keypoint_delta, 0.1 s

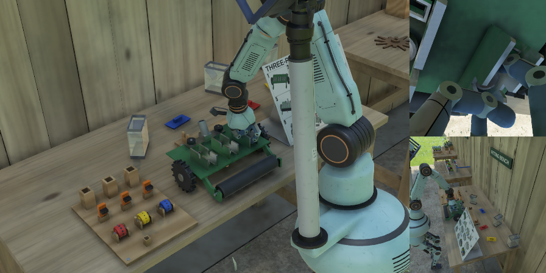R 98 969 1461, 14 96 24, 76 -26 60, 34, tips 0 28 102, 22 10 148, -18 13 147. Base. Camera 1054, -2 55 84, 100 4 0

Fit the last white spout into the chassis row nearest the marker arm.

R500500500512495508489503491t500500500i497500499m503501498 B500500500
